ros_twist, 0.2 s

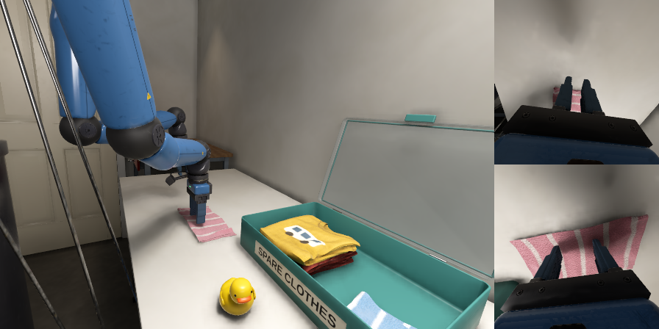R 364 116 809, 0 0 -100, 0 100 0, 59. L 376 329 911, 14 0 -99, 99 -1 14, 20. Base. Camera 120 -599 1169, 50 83 -22, 86 -50 6

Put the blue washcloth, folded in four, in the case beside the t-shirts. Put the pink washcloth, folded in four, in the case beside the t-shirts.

right_twist: {linear: {x: 0.002, y: 0.006, z: -0.035}, angular: {x: 0.00, y: 0.00, z: 0.00}}
right_gripper: {position: 0.060}
left_twist: {linear: {x: 0.000, y: 0.000, z: 0.000}, angular: {x: 0.00, y: 0.00, z: 0.00}}
left_gripper: {position: 0.020}
cmd_vel: {linear: {x: 0.000, y: 0.000}, angular: {z: 0.00}}
